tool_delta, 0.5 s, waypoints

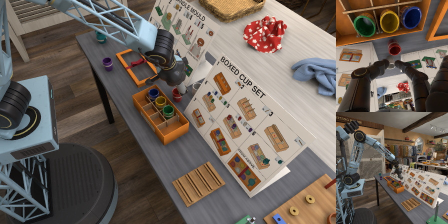R 44 742 704, 26 91 32, -41 -19 89, 12, tips 0 -19 176, 30 126 155, 0 17 178, -30 126 155. Base. Camera 863, 0 80 61, 100 0 0

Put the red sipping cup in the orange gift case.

R522488551499500500499t500500500i500500500m500500500r500499501
